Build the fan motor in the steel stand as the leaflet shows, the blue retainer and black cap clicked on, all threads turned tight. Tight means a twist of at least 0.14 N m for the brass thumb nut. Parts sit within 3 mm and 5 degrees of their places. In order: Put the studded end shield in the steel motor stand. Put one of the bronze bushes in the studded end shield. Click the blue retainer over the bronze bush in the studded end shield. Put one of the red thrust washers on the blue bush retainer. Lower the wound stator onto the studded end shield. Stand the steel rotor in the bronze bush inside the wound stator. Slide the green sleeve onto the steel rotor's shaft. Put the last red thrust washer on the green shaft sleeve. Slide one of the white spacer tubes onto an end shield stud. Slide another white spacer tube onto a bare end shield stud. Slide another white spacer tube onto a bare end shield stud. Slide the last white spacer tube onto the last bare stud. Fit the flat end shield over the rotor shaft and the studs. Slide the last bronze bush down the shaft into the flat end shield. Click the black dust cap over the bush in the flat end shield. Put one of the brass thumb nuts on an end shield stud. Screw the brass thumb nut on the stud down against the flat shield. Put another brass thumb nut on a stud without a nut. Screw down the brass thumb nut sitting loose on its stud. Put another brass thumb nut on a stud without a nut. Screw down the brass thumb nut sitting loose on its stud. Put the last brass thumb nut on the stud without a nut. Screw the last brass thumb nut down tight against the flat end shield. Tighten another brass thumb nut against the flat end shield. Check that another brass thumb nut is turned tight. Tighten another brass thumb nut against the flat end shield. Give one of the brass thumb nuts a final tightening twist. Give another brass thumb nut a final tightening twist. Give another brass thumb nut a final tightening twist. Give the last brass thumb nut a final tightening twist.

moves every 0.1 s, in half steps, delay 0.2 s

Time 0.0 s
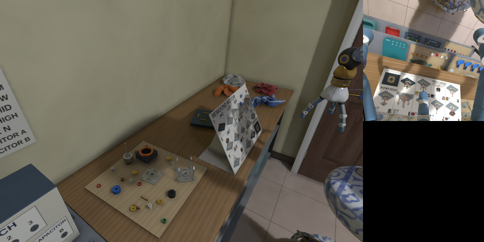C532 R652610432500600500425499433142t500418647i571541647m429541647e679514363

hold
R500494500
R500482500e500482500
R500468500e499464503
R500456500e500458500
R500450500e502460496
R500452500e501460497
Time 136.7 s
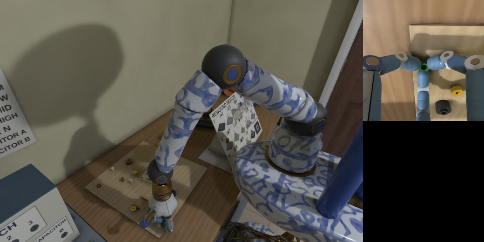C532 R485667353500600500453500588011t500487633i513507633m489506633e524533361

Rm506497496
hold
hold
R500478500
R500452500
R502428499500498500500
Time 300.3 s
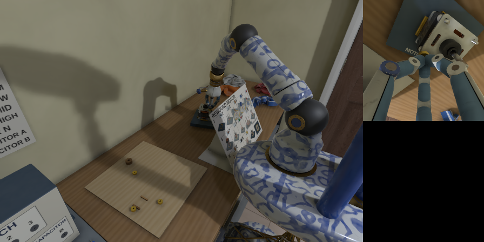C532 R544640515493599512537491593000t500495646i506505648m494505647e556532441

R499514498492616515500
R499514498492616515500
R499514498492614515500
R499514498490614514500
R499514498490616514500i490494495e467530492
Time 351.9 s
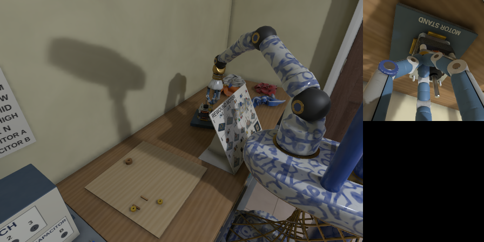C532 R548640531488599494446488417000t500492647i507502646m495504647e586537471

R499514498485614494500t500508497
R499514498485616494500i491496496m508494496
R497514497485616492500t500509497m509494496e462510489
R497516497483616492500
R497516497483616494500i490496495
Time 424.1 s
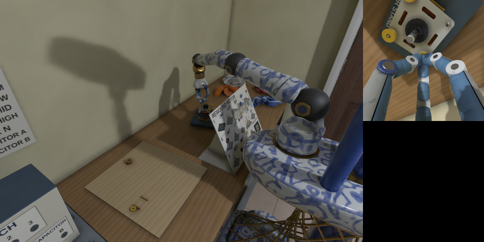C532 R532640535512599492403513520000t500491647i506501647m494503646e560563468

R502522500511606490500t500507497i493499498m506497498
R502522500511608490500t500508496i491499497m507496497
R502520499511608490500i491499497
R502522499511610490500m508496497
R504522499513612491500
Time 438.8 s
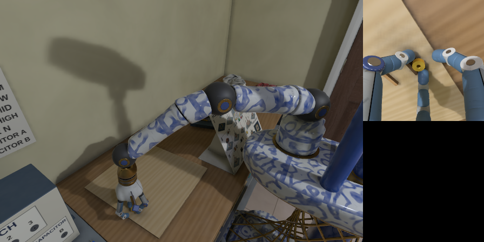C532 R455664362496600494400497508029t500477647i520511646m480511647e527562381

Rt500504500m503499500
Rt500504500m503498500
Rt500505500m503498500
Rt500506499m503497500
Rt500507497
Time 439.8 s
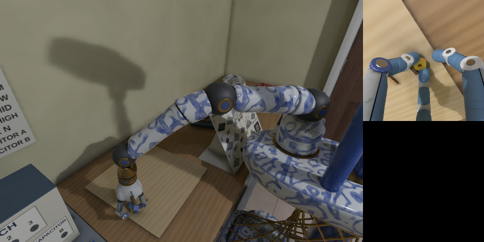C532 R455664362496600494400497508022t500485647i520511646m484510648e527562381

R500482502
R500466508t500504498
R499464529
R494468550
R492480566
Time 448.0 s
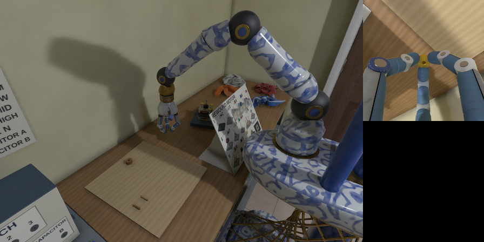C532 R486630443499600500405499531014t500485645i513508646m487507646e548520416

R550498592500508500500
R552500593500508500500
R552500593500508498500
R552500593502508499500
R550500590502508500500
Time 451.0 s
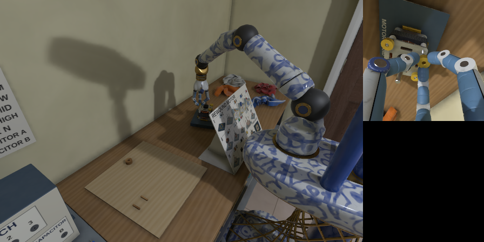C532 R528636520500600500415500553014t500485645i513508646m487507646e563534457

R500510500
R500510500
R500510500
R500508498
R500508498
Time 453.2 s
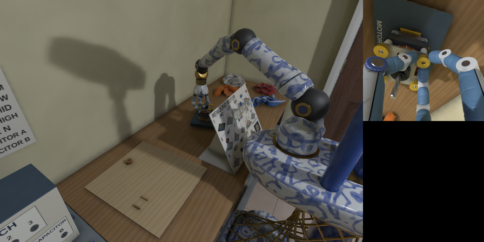C532 R529643520500600500415500553019t500482646i515509647m485508647e562538459

R496486493512500476500t500499500i501501500m499501500
R495492495509500481500t500499500
R498496500504500493500
R502498500
hold
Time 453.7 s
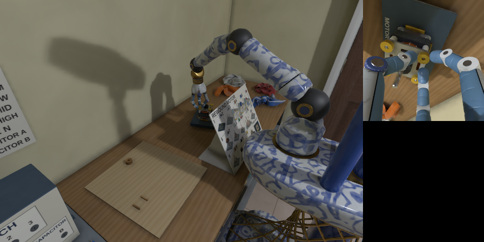C532 R528639519512599506415507553023t500481646i517510647m483510647e557537454

Rt500502500i498499500m502499500
Rt500505500i496497500m504498500
Rm504498500
Rt500505500i496497500m504498500
Rt500505500i495498500m504498500
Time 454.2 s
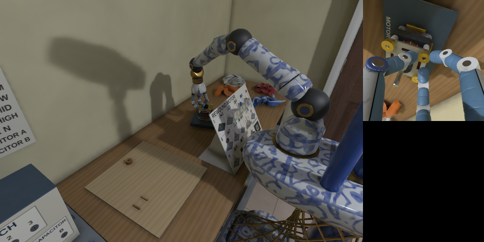C532 R528639519512599506415507553021t500481646i516509647m484509647e557537454

Rt500505500i495498500m504497500
Rt500505500i495498500m505497500
Rt500505500i495497500m505497500
Rt500505500i495497500m505497500
Rt500501500i499499499m502499499
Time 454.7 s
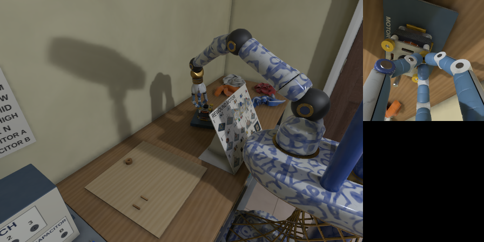C532 R528639519512599506415507553005t500490647i509506647m490505647e557537454

Rt500505498i494496497m506497497
Rm507496496
Ri494496497
hold
R500500500500494500500
R500500500495456497500
R500500500489418493500
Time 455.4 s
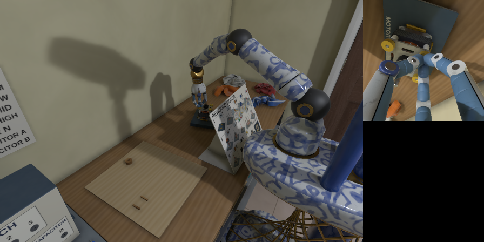C532 R528639519512599506415507553000t500493647i506504647m493504647e557537454

R500500500487402493500
R500498500487398493500
R500498500487398493500
R500500500487400493500m506497497
R500500500487400493500
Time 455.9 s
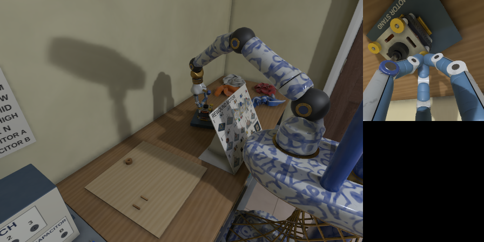C532 R528639519513599507402513483000t500493647i506504647m493504647e561536457

R500500500487398493500
R500500500487398493500
R500500500487400493500
R502500500487398493500
R500502500487406493500
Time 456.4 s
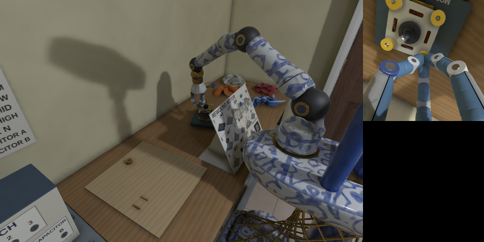C532 R528639519512599507461511408000t500493647i506504647m493504647e567536461

R500510500493442496500
R500518500498488500500
R502516499505546503500m505497498
R502516499511592507500t500507497i491495495m508495496
R502516500513612507500e469504482
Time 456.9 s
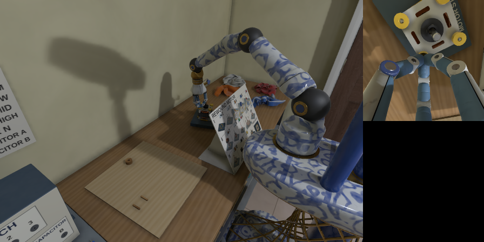C532 R528640519512599507525504403000t500493647i507504647m494504646e570538465

R502516500513616507500
R500516500515616508500
R500516500515616508500t500507496
R501516502513616507500
R501516502513616507500
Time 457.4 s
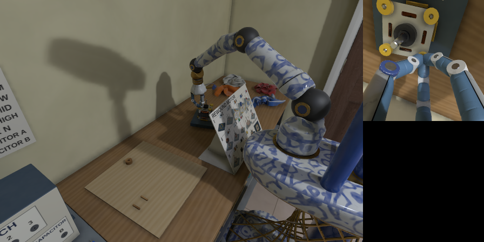C532 R528640519512599507441513420000t500493647i507502647m494503646e564537460

R501516502515614508500
R502516500515614508500
R504516501515616508500
R504516501513616507500t500505498i495499498m504497498
R504516501513616507500t500507497i492496496m508495496
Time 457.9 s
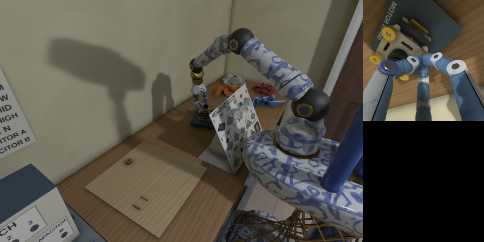C532 R528640519511599507404509528000t500493647i506502646m494503646e558537455

R504516501513616505500
R504514501513616505500
R502514500515614508500
R502514500515614508500e470520480
R502514500515616508500
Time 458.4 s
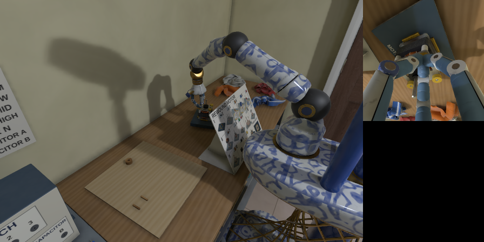C532 R528640519512599506470497595000t500492647i506502646m494503647e552540451

R502514500515616506500
R504514501515616506500
R504514501515614508500
R504514501515616508500
R504516501513616507500
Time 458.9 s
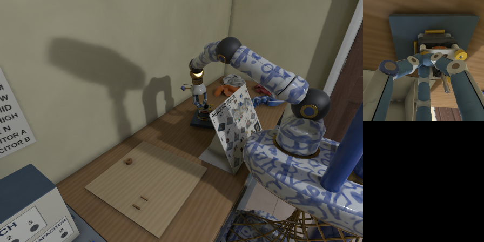C532 R528640519512599507570487570000t500493647i506502646m495504647e545544446

R502514500515618508500
R504514501515616506500
R504514501513608505500
R504514501507566504500
R504514501502524500500
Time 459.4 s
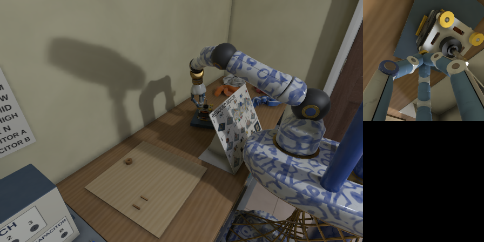C532 R528640519512599507590492458000t500492647i507502647m496504646e541548442

R504514499500506498500
hold
hold
R504504501
R504494501499494498500
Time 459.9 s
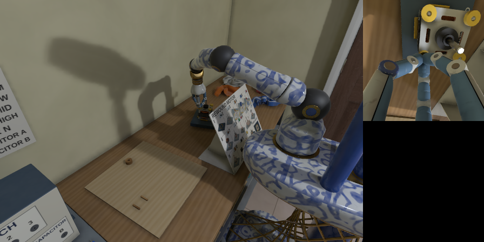C532 R528640519512599507575496434000t500492648i507502647m496503646e540550441

R504494499495454497500e502494500
R502496499489412493500
R500498500487394493500
R500498502485390492500
R500498502485388492500
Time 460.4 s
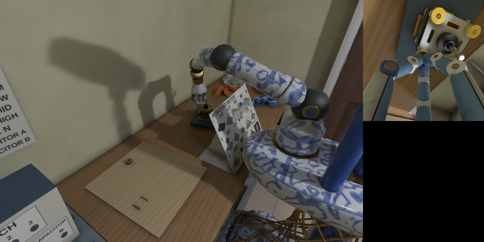C532 R528639519512599507593491465000t500492648i507502647m495504647e541548442

R500500500485386492500
R500500500485388492500
R500500500485388492500
R500498500485388492500t500505497i494498497m504497497
R502500500485388492500
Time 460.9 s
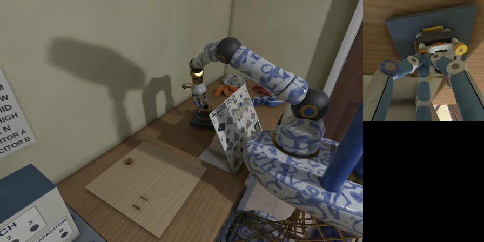C532 R528639519512599506573486566000t500492648i507502647m495504647e546543446

R500500500485390492500
R500500500485390492500i494498497
R500498500485390492500e518492512
R500498500485388492500
R500500500485388492500
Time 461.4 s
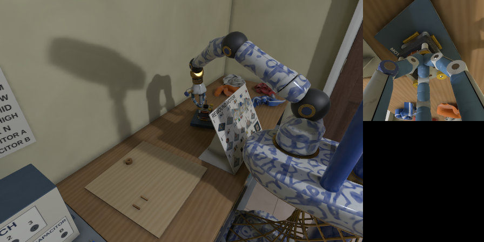C532 R528639519513599507485495599000t500492647i507503647m494504647e552539450

R500500500485388492500i495498497
R500500500485390492500t500504497
R500500500485390492500i495499497
R500500500485388492500t500504498
R502500500485390492500m504497497
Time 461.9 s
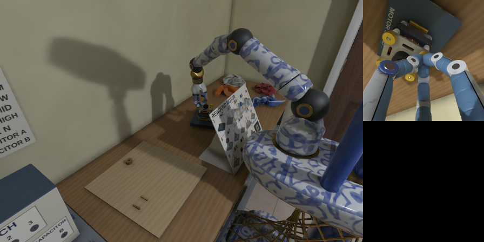C532 R528639519512599507406510532000t500492647i507503647m494504647e558537455

R500500500485388492500
R500500500487388493500
R500500500487390493500
R500500500485390492500
R500502500486390490500
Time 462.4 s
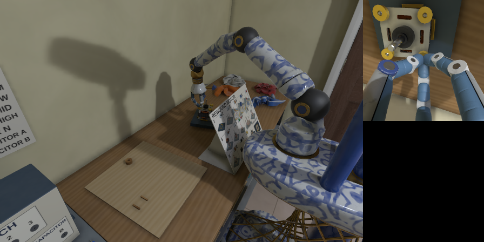C532 R528639519512599506430513430000t500492647i507503646m494504646e565536460

R500502500487394493500
R500510500493436496500
R500518500498488500500
R500516498505546503500
R500516498511592507500t500506497i492496496m506495497e475500484
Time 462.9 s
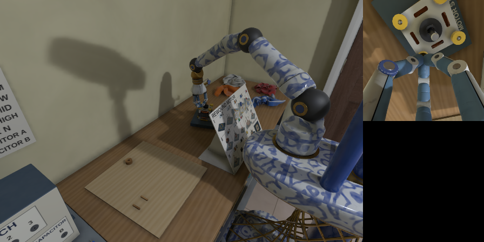C532 R528640519512599507525503403000t500492647i507503646m494504646e570538464

R502514499513610507500m506495497
R502514499513614507500t500507497
R502514500513616507500m506496497
R500514500515616508500t500508497i491497497m507496497
R500514502515614508500
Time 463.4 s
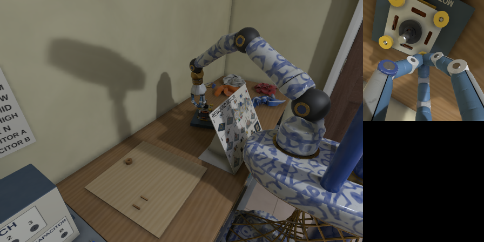C532 R528640519512599507450512414000t500492647i507502646m495503645e565537461

R500514502515616508500
R501514502513616507500
R501516502513614507500
R502516500515614508500
R504516501515616508500
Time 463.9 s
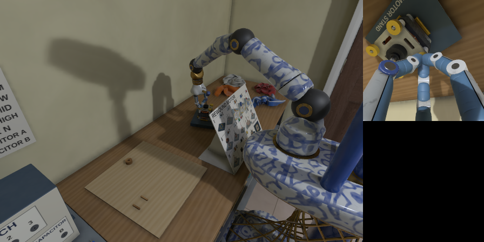C532 R528640519512599506401511507000t500492647i506501646m495503646e559537456

R504516501515616508500
R502516500515616508500
R502516500513614507500
R501514502513614507500e469522482
R501514502515614506500
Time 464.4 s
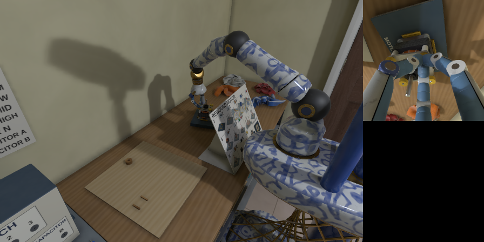C532 R528640519512599507460498592000t500492647i506502646m494504647e553539451

R501514502515616506500
R502514500515616508500
R504514501515616508500
R504514501515614506500
R504514501515614506500
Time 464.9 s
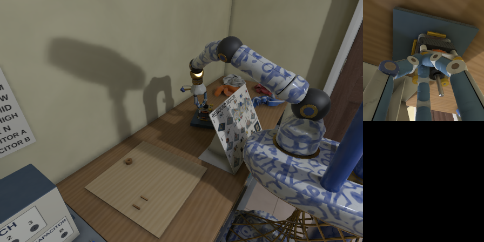C532 R528640519512599506563488577000t500492647i506501646m494504647e546543446

R504514501515616508500
R504514501515618508500
R504514501513614505500
R504514501513606505500
R504514501509568504500
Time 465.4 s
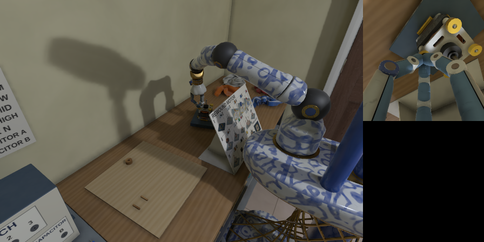C532 R528640519511599507599489489000t500492647i507502647m496504646e541547443

R504514501502524500500
hold
hold
R504504499
R504494499499494498500e497502495
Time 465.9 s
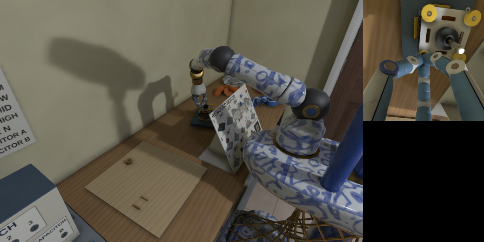C532 R528640519512599507575496434000t500492648i507502647m496503646e539550441

R504494501495454497500
R502496500489412493500i491497495
R500496500487394493500
R500498500485388492500
R500498500485386492500
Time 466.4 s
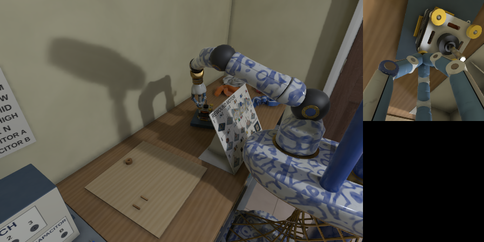C532 R528640519512599506589492455000t500491648i507502647m495503646e541548442

R500498500485386492500m507495496
R500498500485388492500
R500500500485390492500e516488512
R500500502485388492500t500505497i494498497m504497497
R500500500485386492500i494499497
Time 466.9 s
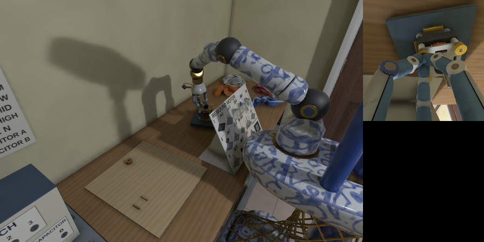C532 R528639519512599506580486558000t500492648i507502647m495504647e546543446

R500500500485388492500
R500498500485390492500
R500500500485388492500
R500500500485390492500t500504498m504496498
R500500500485390492500
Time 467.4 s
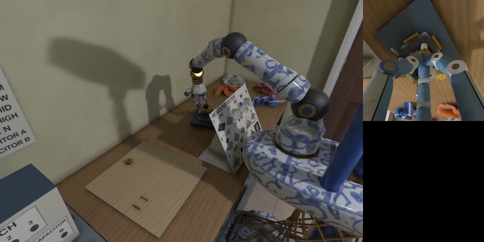C532 R528639519513599507474497596000t500492647i507503647m494504646e552539450

R500500500485390492500
R502500500485388492500i495499497
R502498500485388492500
R500500500485390492500e518498512
R500500500485388492500
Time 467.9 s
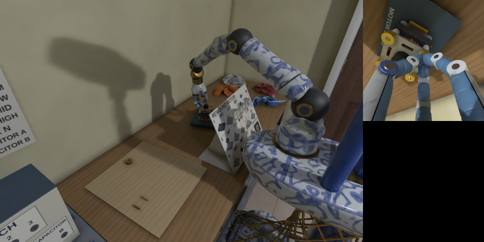C532 R528639519512599507403511521000t500492647i507503647m494504647e558537455

R500500500485388492500
R500500500485388492500
R500500500486388490500
R500500500487390493500
R500500500487388493500
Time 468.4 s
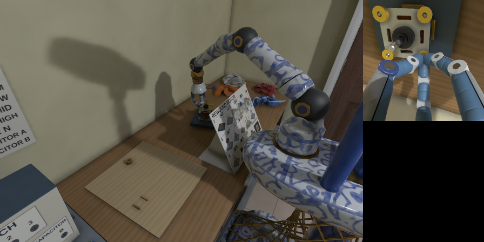C532 R528639519512599506437512423000t500492647i507503646m494504647e564537460

R500502500487394493500
R500512500491438496500
R500518500498488500500
R502516500505546503500m503497498
R502514500511592507500t500507496i491497496m505496497
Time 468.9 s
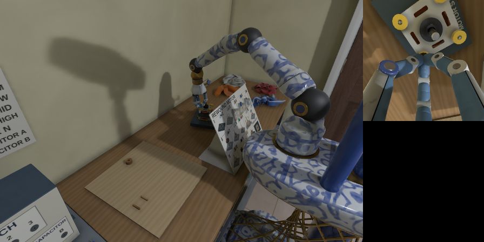C532 R528640519512599506524503403000t500492647i507503646m495504646e569538464

R502514500513612507500
R502514500515616508500t500508496m506496497
R502514500515616508500i491497497
R502514500513614507500
R502514500513616507500m507496497
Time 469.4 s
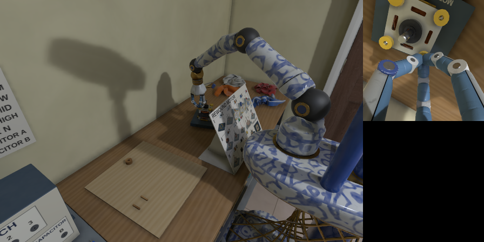C532 R528640519512599507459511410000t500492647i507502646m495503645e565537461

R502514500515616508500
R501514502515614508500e466510479
R501514502513614507500e466514479
R502514500513616507500e471514483
R502514500515616506500e475514484
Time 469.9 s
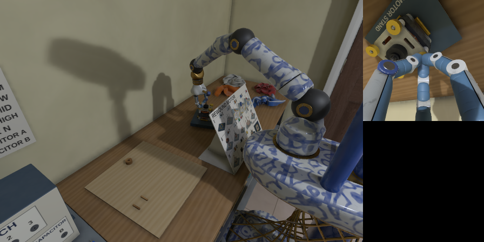C532 R528640519511599507401511506000t500491647i506501646m495503646e558537455

R502514500515616506500e475516486
R502514500515614508500e475516486
R502514500515616508500e473518483
R502514500515616508500i492498497e473520483
R500514500515614508500
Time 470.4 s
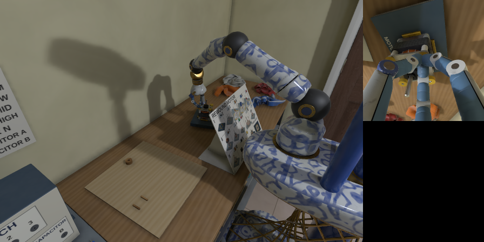C532 R528640519512599507459499591000t500492647i506501645m494503646e552540451

R500514500515614508500
R502514500515616508500
R502514500515616508500
R502514500515616508500
R502514500515614506500
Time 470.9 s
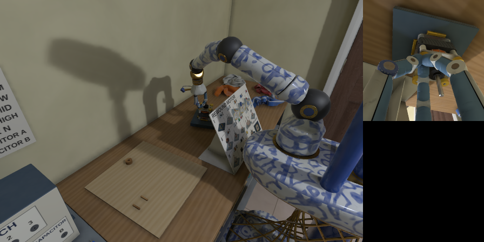C532 R528640519512599506563488577000t500492647i506501646m495503646e546543446

R502514500515616506500
R501514502515616508500
R502514500515616508500
R502514500513608507500
R502514500507568504500
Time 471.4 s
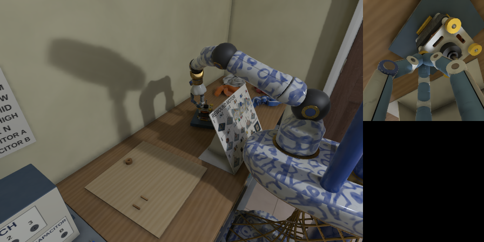C532 R528640519512599507597490479000t500492647i507502647m496504646e541548442

hold
R502514500500506498500
hold
hold
R502504500500502500500e495506495
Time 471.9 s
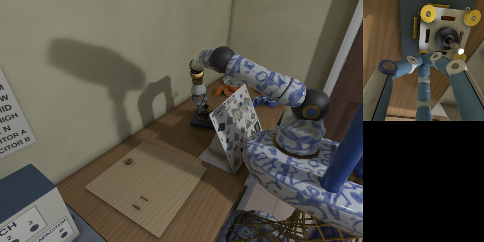C532 R528640519512599506575495434000t500491647i507502647m496503646e539551441

R502494500500494500500
R502494500495454497500t500509496
R502496500489412493500
R500498502485392492500
R498498500485388492500
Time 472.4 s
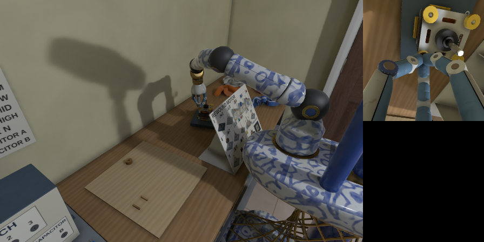C532 R528640519512599507579494439000t500492647i507502647m495503646e539550441

R500498500485388492500
R500498500485388492500
R500500500485388492500e516484510
R500500500485388492500t500505497i494498497m504497497
R500500500485388492500
